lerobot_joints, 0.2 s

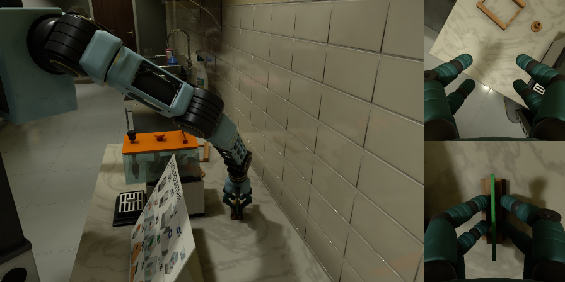R joints 50 40 -94 54 -87 28 -117, 536 -296 804, 31 22 -93, 58 -82 0, 13, tips 19 -14 131, 19 15 131, -19 14 131, -19 -15 131. L joints 64 76 -53 128 -105 81 -51, 473 269 1211, 46 -9 -88, -18 -98 0, 50, tips 18 33 131, 19 -33 131, -19 -33 131, -19 33 131. Torso joints 873. Base. Camera -260 -845 1423, 71 59 -38, 63 -77 -1
{"right_j1.pos": 50.1, "right_j2.pos": 40.1, "right_j3.pos": -93.5, "right_j4.pos": 54.4, "right_j5.pos": -87.2, "right_j6.pos": 27.8, "right_j7.pos": -116.7, "right_grip.pos": 11, "right_thumb_x.pos": 18.6, "right_thumb_y.pos": -13.9, "right_thumb_z.pos": 131.1, "right_index_x.pos": 18.6, "right_index_y.pos": 14.8, "right_index_z.pos": 131.2, "right_middle_x.pos": -18.6, "right_middle_y.pos": 13.8, "right_middle_z.pos": 131.3, "right_ring_x.pos": -18.6, "right_ring_y.pos": -14.6, "right_ring_z.pos": 131.1, "left_j1.pos": 63.6, "left_j2.pos": 76.0, "left_j3.pos": -52.6, "left_j4.pos": 128.0, "left_j5.pos": -105.4, "left_j6.pos": 81.0, "left_j7.pos": -50.7, "left_grip.pos": 45, "left_thumb_x.pos": 18.4, "left_thumb_y.pos": 33.1, "left_thumb_z.pos": 131.4, "left_index_x.pos": 18.6, "left_index_y.pos": -33.4, "left_index_z.pos": 131.2, "left_middle_x.pos": -18.6, "left_middle_y.pos": -33.4, "left_middle_z.pos": 131.4, "left_ring_x.pos": -18.6, "left_ring_y.pos": 33.3, "left_ring_z.pos": 131.4, "t1.pos": 872.5, "forward.pos": 0.0, "left.pos": 0.0, "turn_left.pos": 0.0}

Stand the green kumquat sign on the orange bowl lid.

{"right_j1.pos": 50.1, "right_j2.pos": 40.2, "right_j3.pos": -93.5, "right_j4.pos": 54.4, "right_j5.pos": -87.2, "right_j6.pos": 27.8, "right_j7.pos": -116.7, "right_grip.pos": 3, "right_thumb_x.pos": 18.6, "right_thumb_y.pos": -8.9, "right_thumb_z.pos": 131.1, "right_index_x.pos": 18.6, "right_index_y.pos": 9.8, "right_index_z.pos": 131.2, "right_middle_x.pos": -18.6, "right_middle_y.pos": 7.8, "right_middle_z.pos": 131.3, "right_ring_x.pos": -18.6, "right_ring_y.pos": -9.6, "right_ring_z.pos": 131.1, "left_j1.pos": 63.6, "left_j2.pos": 76.1, "left_j3.pos": -52.6, "left_j4.pos": 128.0, "left_j5.pos": -105.4, "left_j6.pos": 81.0, "left_j7.pos": -50.6, "left_grip.pos": 44, "left_thumb_x.pos": 18.4, "left_thumb_y.pos": 32.9, "left_thumb_z.pos": 131.3, "left_index_x.pos": 18.6, "left_index_y.pos": -33.5, "left_index_z.pos": 131.2, "left_middle_x.pos": -18.6, "left_middle_y.pos": -33.1, "left_middle_z.pos": 131.4, "left_ring_x.pos": -18.6, "left_ring_y.pos": 33.3, "left_ring_z.pos": 131.5, "t1.pos": 872.6, "forward.pos": 0.1, "left.pos": 0.2, "turn_left.pos": 0.0}
